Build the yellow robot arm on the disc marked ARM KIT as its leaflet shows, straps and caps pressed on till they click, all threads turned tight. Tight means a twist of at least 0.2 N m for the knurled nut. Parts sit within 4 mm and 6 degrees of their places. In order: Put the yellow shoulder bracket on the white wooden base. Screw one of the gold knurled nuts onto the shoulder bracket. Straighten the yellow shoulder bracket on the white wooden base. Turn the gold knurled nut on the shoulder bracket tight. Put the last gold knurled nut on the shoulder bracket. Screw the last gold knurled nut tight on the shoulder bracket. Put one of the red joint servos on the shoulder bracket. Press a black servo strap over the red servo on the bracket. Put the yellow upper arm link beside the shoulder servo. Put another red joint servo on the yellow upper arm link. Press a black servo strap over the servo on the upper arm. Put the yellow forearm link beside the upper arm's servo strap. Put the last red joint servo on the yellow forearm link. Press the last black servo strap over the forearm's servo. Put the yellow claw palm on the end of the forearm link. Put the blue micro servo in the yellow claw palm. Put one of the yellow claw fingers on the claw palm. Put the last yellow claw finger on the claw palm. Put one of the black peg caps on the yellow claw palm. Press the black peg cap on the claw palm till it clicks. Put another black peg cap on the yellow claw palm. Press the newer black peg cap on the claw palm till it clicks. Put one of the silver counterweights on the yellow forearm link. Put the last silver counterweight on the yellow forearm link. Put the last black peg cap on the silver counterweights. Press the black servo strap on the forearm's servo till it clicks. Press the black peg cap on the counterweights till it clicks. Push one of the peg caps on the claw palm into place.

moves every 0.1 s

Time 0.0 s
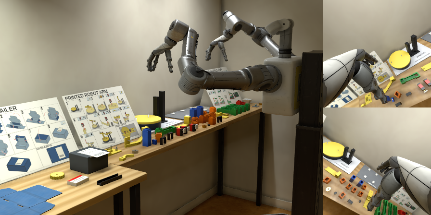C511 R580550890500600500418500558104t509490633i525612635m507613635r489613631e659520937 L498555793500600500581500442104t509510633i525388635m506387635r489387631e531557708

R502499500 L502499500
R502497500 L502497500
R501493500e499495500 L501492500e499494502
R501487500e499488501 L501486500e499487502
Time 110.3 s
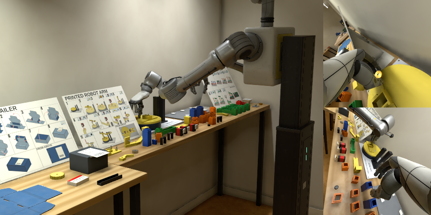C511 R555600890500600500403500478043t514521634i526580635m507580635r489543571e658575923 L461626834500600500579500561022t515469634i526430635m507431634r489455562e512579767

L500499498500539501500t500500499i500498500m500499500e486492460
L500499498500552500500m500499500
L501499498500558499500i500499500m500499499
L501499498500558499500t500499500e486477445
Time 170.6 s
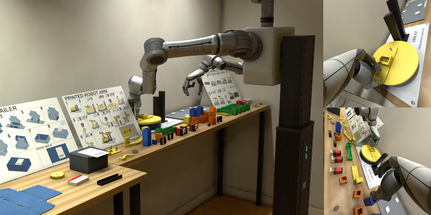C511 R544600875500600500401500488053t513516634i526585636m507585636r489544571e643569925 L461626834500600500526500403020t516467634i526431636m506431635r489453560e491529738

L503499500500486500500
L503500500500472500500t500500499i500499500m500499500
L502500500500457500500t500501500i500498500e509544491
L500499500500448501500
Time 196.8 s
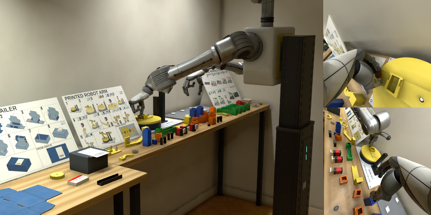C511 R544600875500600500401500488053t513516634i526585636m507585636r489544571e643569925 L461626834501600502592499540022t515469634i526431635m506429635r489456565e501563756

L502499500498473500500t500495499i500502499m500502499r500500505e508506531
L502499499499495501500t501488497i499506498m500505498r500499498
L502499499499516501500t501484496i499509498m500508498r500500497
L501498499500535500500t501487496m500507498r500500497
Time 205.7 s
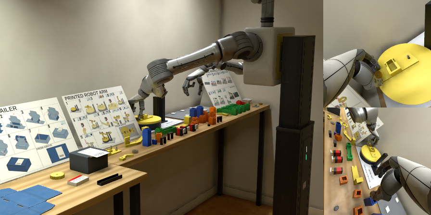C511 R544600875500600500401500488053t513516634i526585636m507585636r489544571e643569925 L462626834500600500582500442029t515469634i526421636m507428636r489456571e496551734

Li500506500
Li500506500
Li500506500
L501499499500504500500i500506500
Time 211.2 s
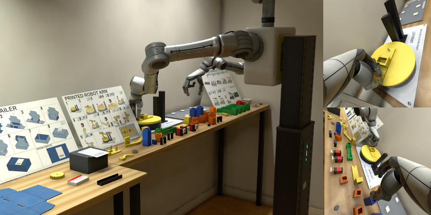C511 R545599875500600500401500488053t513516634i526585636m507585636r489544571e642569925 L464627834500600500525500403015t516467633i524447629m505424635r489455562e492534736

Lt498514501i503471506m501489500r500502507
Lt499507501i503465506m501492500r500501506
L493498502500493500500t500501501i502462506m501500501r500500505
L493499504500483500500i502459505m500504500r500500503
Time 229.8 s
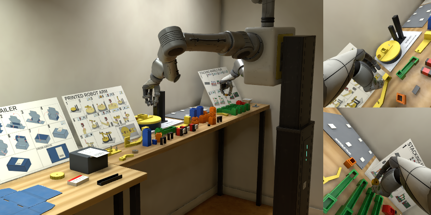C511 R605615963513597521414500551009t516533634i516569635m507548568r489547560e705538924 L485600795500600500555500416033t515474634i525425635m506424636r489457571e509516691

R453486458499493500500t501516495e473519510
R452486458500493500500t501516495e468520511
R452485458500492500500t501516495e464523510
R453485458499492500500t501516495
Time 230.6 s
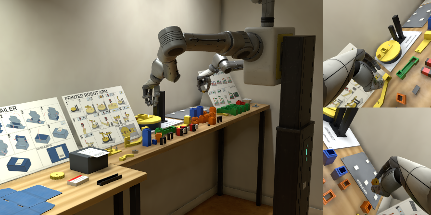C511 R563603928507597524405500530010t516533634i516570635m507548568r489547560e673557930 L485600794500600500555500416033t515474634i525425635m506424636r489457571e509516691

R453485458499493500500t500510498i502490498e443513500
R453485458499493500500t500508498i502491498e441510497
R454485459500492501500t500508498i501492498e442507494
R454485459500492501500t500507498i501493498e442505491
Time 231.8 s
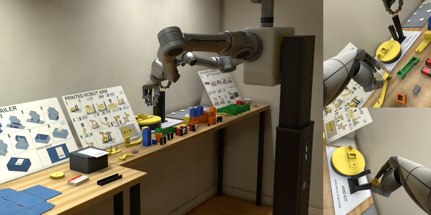C511 R500589874500597524400501496010t516533634i517570635m507549567r489547560e600559911 L485600794501600500555500416033t515474634i525425635m506424636r489457571e509516691

R456516461500493502500t501517495i502485495e463500465
R459525464499493502500t501516495i502484495e468504464
R467536471499494502500t501516495
R476543479500496502500t501516495
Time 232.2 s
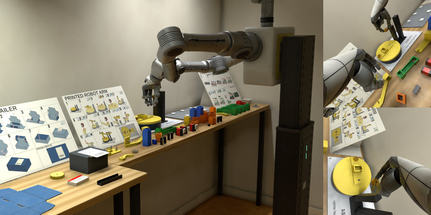C511 R482602859498597524401501487010t516533634i517569635m507549567r489547560e586560896 L485600794501600500555500416033t515474634i525425635m506424636r489457571e509516691

R485543487500497502500t501516495
R491537492t501516495
R495529496499499502500t501516495
R498523498499499501500t501516495
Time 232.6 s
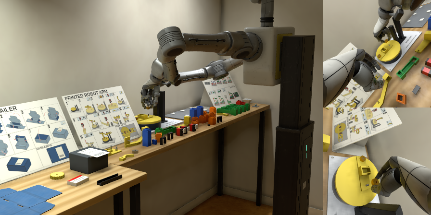C511 R478617856497597524401500485010t516533634i517569635m507549567r489547560e584567888 L485600794501600500555500416033t515474634i525425635m506424636r489457571e509516691

R500516500t501516495
R501511500500500501500t501514496i502487496
R502507501t500509498i501492498
R502504501t500507498i501494498
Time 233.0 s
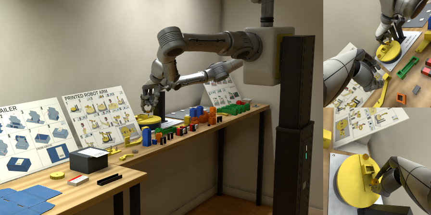C511 R477621855496597524401500485010t516533634i517570635m507549567r489547560e584570886 L485600794501600500555500416033t515474634i525425635m506424636r489457571e509516691

R502502501t500507498m500499501r500500501
R502501500t500507498
Rt500507498
Rt500507498
Rt500507498
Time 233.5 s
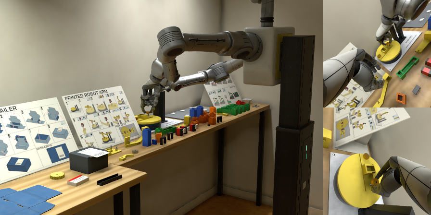C511 R477622855496597524401500485010t516532634i517570635m507548568r489547561e585570885 L485600794501600500555500416033t515474634i525425635m506424636r489457571e509516691

Rt500508498
Rt500508498
Rt500508498
R502499501t500507498
R503499502t500507498
Rt500508498
Rt500508498i501494499
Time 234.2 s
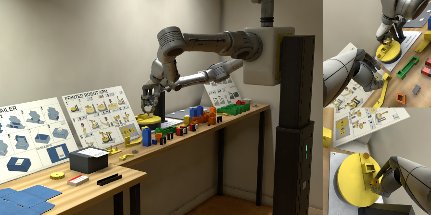C511 R478622856496597524401500485010t516532634i517570635m507548568r489547561e585570886 L485600794501600500555500416033t515474634i525425635m506424636r489457571e509516691

Rt500508498
Rt500507499
Rt500507498i501493498
R502499502501500500500t500507498
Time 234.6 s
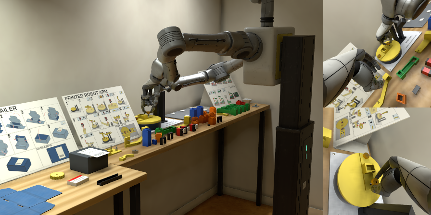C511 R478622856496597524401500485010t516533634i517571635m507548568r489547561e585570886 L485600794501600500555500416033t515474634i525425635m506424636r489457571e509516691

R502500502t500507498
R502502501t500507498
R502504500t500507499
R501505501t500507499
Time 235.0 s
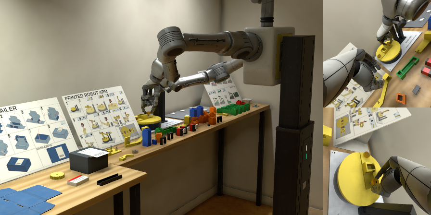C511 R478623856496597525401500485010t516532634i517570635m507548568r489547561e585571886 L485600794501600500555500416033t515474634i525425635m506424636r489457571e509516691

R501504501t500508498
R502504500t500508498i500494499
R502504500
R501504500
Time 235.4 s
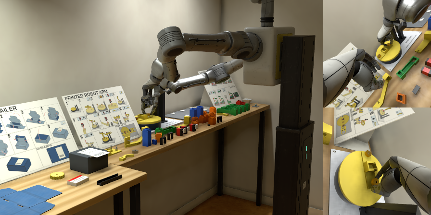C511 R478625856496597525401500485010t516533634i517570635m507548568r489547561e585572885 L485600794501600500555500416033t515474634i525425635m506424636r489457571e509516691

R501505500t500509497i501492498
R501499500t501511497i502490498
Rt501513496i502489497
Rt501512497i502488497r500500499
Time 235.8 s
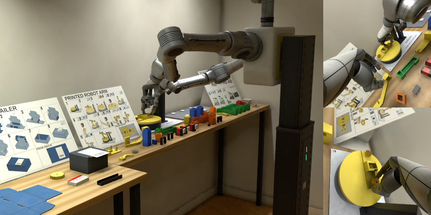C511 R478626856496597525401500485010t516533634i517569635m507548568r489547561e585572885 L485600794501600500555500416033t515474634i525425635m506424636r489457571e509516691

Rt500513497
Rt500513497i501489497m500501499
Rt500513496
Rt500511497i501491498
Rt500505499i501496499m500499501
Rt500499500i501500500
Ri500501500
hold
Rt500499500i500501500
Rt500498500i500502500
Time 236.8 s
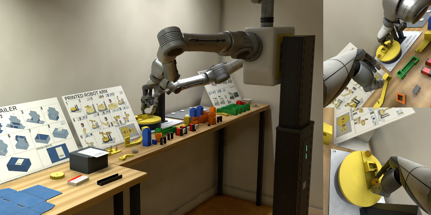C511 R478626856496597525401500485013t515531634i517571635m507548568r489547560e585572885 L485600794501600500555500416033t515474634i525425635m506424636r489457571e509516691

Rt499494500i500505500m500500502r500499502
Rt499495500i500504500m500499506r500499506
Rt500497500i500502500m500500506r500499507
R502498501m500500507r500499506
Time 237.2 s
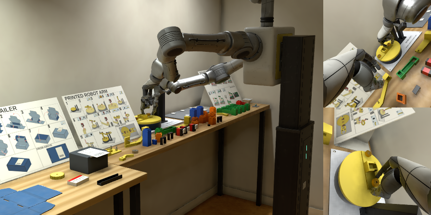C511 R478626856496597525401500485020t514525634i517576635m507547574r489545565e585572885 L485600794501600500555500416033t515474634i525425635m506424636r489457571e509516691

R502492501m499500506r500498505
R502483501m499500502
R507472502499501500500m500500502r500499502
R515464504498502499500r500500501
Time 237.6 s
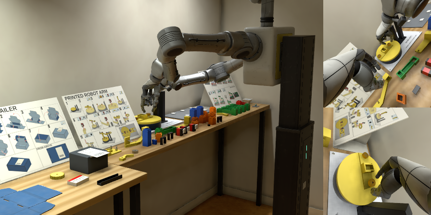C511 R479619857496597524401500485020t514525634i517576635m507547578r489543570e586570888 L485600794501600500555500416033t515474634i525425635m506424636r489457571e509516691

R527457508497503499500m500500502 L501499506500498500500
R537454512496505499500e517490531 L500500514500494500500
R547460515495506499500e524494533 L499503526500490501500
R554470516495507499500e531500532 L497508536500486501500
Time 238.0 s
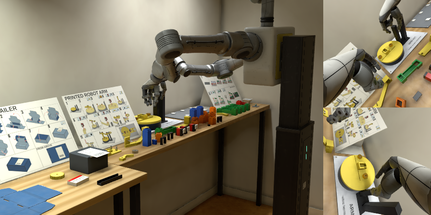C511 R493601861497598519400499491020t514525634i517576635m507547580r489543571e594567901 L484601800501600500562500421033t515474634i525425635m506424636r489457571e505520696

R559483518494508498500 L496512547499481500500
R561495519493508498500 L494514555499477501500
R561502519493508498500 L494516560500475501500
R559504518494507499500 L495516560500475501500e486537576
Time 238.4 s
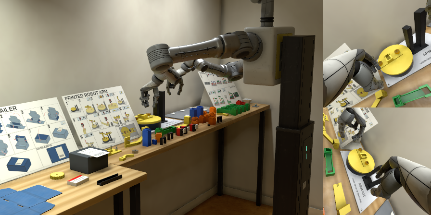C511 R519598868499600510400499503020t514525634i517576635m507547580r489543571e614573912 L481607822502600500584499445033t515474634i525425635m506424636r489457571e495536721

R552503516495506499500 L496514558500476502500e492529577
R544502513495506499500 L496513554500477502500
R533502509496505499500 L496512547500481501500
R525502506497503499500 L496511538500484501500
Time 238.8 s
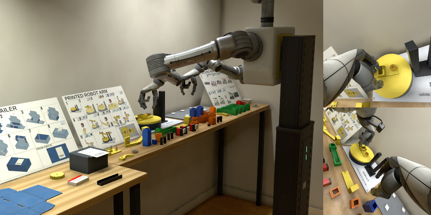C511 R537599874499600503401498512020t514525634i517576635m507547580r489543571e632577918 L479614845502600500597498475033t515474634i525425635m506424636r489457571e494547750

R518501504498502499500 L497508529500488502500
R513500503 L499507521500491501500
R509500502500501499500 L499507512500494501500
R506500500 L500507506500497501500
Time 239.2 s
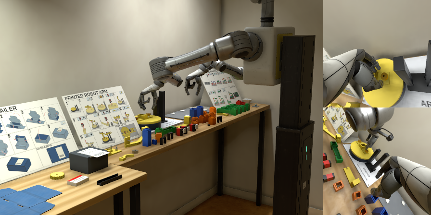C511 R543599875500600501401499514020t514525634i517576635m507547580r489543571e638577919 L478617856501600500599499490033t515474634i525425635m506424636r489457571e497552764

R504499500 L500506502
L500504500
R502499499499501500500 L501502498
R501500499 L501501498e500499502
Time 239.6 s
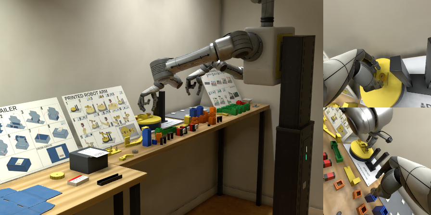C511 R544599876500600500401500515020t514525634i517576635m507547580r489543571e639577919 L478620856501600500600499490033t515474634i525425635m506424636r489457571e498553765

R501500499500500500500 Le500499502
hold
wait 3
L501499500
R500499499
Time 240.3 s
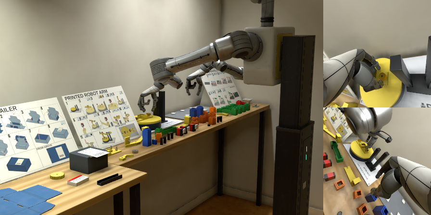C511 R545599876500600500401500515020t514525634i517576635m507547580r489543571e639578919 L478620856500600500600500490033t515474634i525425635m506424636r489457571e498553765

hold
hold
L502504500m501501499
L502508500
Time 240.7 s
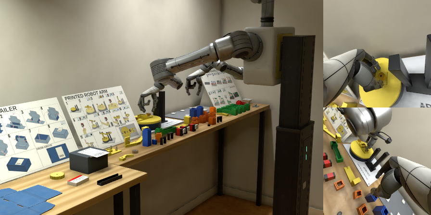C511 R544599875500600500401500515020t514525634i517576635m507547580r489543571e639578919 L478621857501600500600499490033t515474634i525425635m507425635r489457571e498553766

L502509500501500501500t500495500i500502500m500504499r500500499
L501507501t500500501i500501500m500500501r500500501
L501506500t500499500m500501500r500500501
L501504500t500501500m500499500
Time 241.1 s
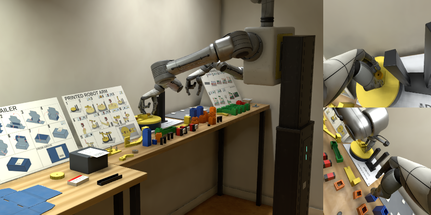C511 R544599875500600500401500515020t514525634i517576635m507547580r489543571e639578919 L478625857500600501600500490030t515473634i525426635m507427635r489457572e499556766

hold
L501500499
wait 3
Lt500498500i500502500m500502500
Lt500496500i500501500m500501500r500500499
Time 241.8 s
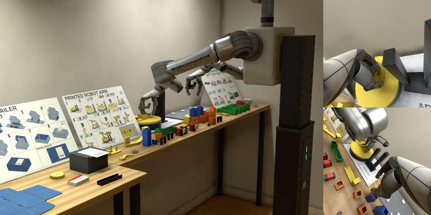C511 R544599875500600500401500515020t514525634i517576635m507547580r489543571e639578919 L478625857500600501600500490028t515472634i525427635m507427635r489457572e500556766

Lt500499500r500500499
L501499499500502500500t500498500i500503500m500503500r501500500
L501499499500511500500t501497500i500504500m500504500r500500501e496494494
L501499499500522500500i500504500m500504500
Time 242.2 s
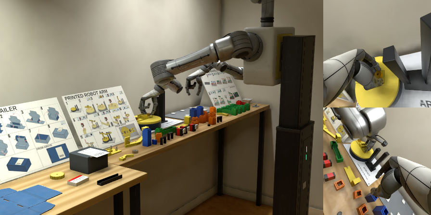C511 R544600876500600500401500515020t514525634i517576635m507547580r489543571e639578919 L478625857500600500598501479022t515468634i525430635m507429635r490457572e499555765

L500499499500538500500t500497499i500500499m500501499r499500500e490484474
L501499499500551500500t500492498i500502499m500503498r500500497
L501498498501557500500t501485495i499505498m500506497e489471471
L501498498501556499500t501486496i499506499r500500497
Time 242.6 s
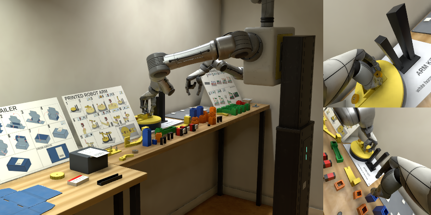C511 R544599875500600500401500515020t514525634i517576635m507547580r489543571e639578919 L479626857499600499558500418019t516465633i525431634m507430634r489457569e494546753

L500498499501544499500t501487496i499507499m500507498r500500497
R501500500 L500497500501530499500t500488497r500500497
L501497500501523499500t500487496r500500497
L501498500501522499500t500487496r500499497
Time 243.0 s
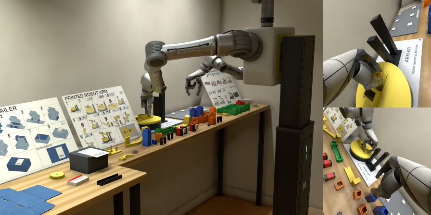C511 R544600875500600500401500515020t514525634i517576635m507547580r489543571e639578919 L479626856500600500515501401019t516466633i525432635m507431635r489456565e492533754

Re499500499 L504499501500522499500t500488496i499504498m500505498e504445549
L504500501500518500500t500495499i500502500m500502500r500500501e514433573
L500498501500513501500t500499500i500499500m500499500r500501502e522446576
L499495500500511502500t500499500i500498500
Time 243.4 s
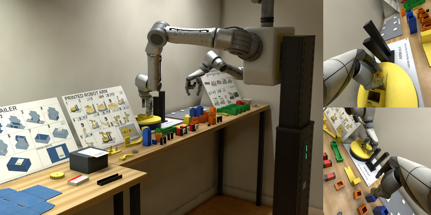C511 R544600875500600500401500515020t514525634i517576635m507547580r489543571e639578919 L478625857499600502490502401021t515469634i525432635m507431634r489456565e496510777

L501497499499507500500t500499500i500498500m500498500e510491524
L502501499499496499500t500499499e494513487
L504502499499486499500
Re499500500 L504501498500480499500t501497499e482557435
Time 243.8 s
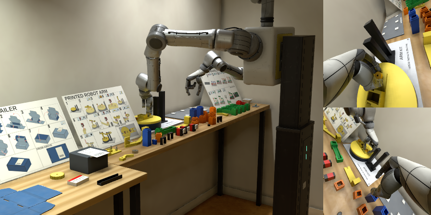C511 R544600875500600500401500515020t514525634i517576635m507547580r489543571e639578919 L479626857500600500499500400025t515471634i525431635m507429635r489457566e494514771

L502498497500474500500t501496499e491566439
L499497498500469501500
L500498500501467501500t501497500m500501500
L501500501501459501500
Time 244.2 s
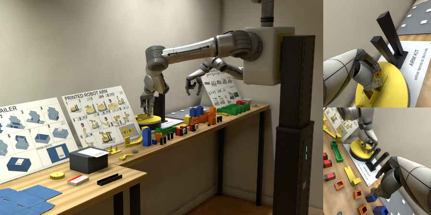C511 R544600875500600500401500515020t514525634i517576635m507547580r489543571e639578919 L478625857500600500544500410022t516468633i526430635m507429635r489457566e492538752

L501500501501449500500e509539509
Re498497502 L502500501501443500500
L502500501500442501500t500501500i500499500r500500506
L503500501499454501500
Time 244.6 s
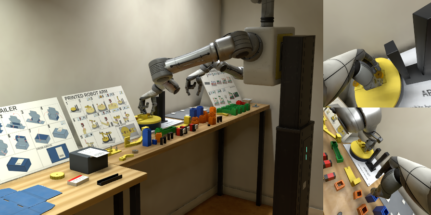C511 R544600875500600500401500515020t514525634i517576635m507547580r489543571e639577919 L478625857501600502596500471023t515469634i526430635m507429635r489457569e497552759

R501499500 L503500502499471501500t500494499i500502500m500502500r500500503e509511529
L502499501499493501500t501488498i499506499m500505499r500499497
L502499499499514501500t501484495i499508498m500507497r500500497
L501499499500535501500t501485495m500507497r500500497e492488478
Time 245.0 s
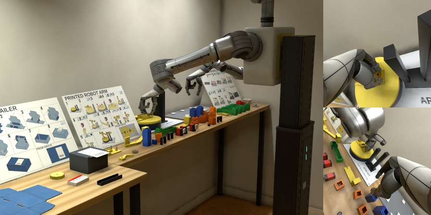C511 R544600875500600500401500515020t514525634i517576635m507547580r489543571e639577919 L478625857500600501596500470018t516465633i525432635m507430635r489456568e498554763

L501500499500550501500t501485495i499507498m500509497r500500497
L501499499500556500500t501485496e489473472
L501499499500557499500t501485496r500499497
L501499499501547499500t501485495m500508497r500499497
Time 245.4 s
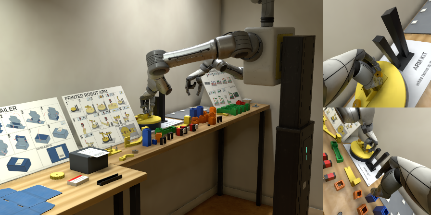C511 R544599875500600500401500515020t514525634i517576635m507547580r489543571e639577919 L478625857499600499545500411018t516466634i525433635m507431635r489456564e493543752

L501499499501533499500t501485495r500499497e495469506
L501499500501525499500t501486496i499505499r500499497
L502499500501523499500t501486496e498462527
L504500500500523499500t501487497m500507498r500499499
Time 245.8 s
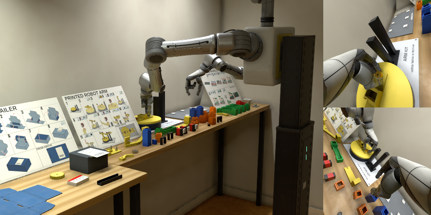C511 R544599875500600500401500515020t514525634i517576635m507547580r489543571e639577919 L478625856500600501507501400018t516466634i525433635m507431635r489454561e492529756

L504501501500519500500t500494498i500502499m500503499
L500498501500514501500t500500499i500499500m500501500r500501501e521447574
L498496500500512501500t500500499i500498500m500499500r500501501
L500498499499506500500t500499500i500498500m500498500e510490525
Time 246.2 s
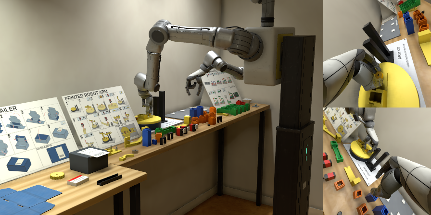C511 R545600876500600500401500515020t514525634i517576635m507547580r489543571e639577919 L478625857500600502486502401022t515470634i525432635m507431635r489455562e498508780

L502501499499494500500t500499500i500498500m500498500e493512481
L505502498499485499500
Re499500500 L504500497500480499500t501497499e484560436
L501498497500476500500t501496499
